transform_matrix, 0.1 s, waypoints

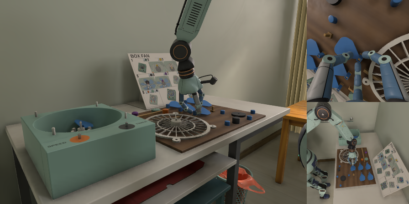R 476 -65 38, -1 -35 -94, 2 94 -35, 26, tips 0 -21 146, 18 10 147, -18 11 147. Base. Camera -43 586 255, 75 -62 -22, -64 -77 -2
matrix: -1.000 0.021 -0.011 0.476 0.024 0.938 -0.347 -0.065 0.003 -0.347 -0.938 0.038; gripper: 0.026; thumb: 0.000 -0.021 0.146; index: 0.018 0.010 0.147; middle: -0.018 0.011 0.147
base: 0.000 0.000 0.000

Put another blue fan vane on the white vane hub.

matrix: -1.000 0.017 -0.016 0.477 0.022 0.939 -0.343 -0.066 0.009 -0.343 -0.939 0.035; gripper: 0.024; thumb: 0.000 -0.019 0.146; index: 0.016 0.009 0.147; middle: -0.016 0.009 0.147
